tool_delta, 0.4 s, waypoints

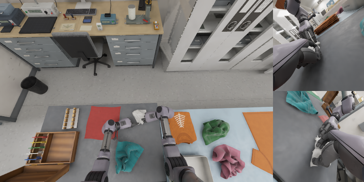R 97 919 153, -12 98 15, -96 -7 -27, 42, tips 15 18 124, 23 75 125, 5 76 125, -11 40 66, -27 37 60. L -45 950 110, 34 93 13, -88 37 -31, 0, tips 33 -78 94, 26 -110 122, 5 -40 64, -11 -37 59, -27 -37 55. Base. Camera 1737, 0 91 41, 100 0 0

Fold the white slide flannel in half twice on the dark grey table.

R501500500500500500501t500499501i500500500m500500500r500500500l500500500 L502513497499500500500t501499500i500505502m500500500r500500501l500500500 B500500500
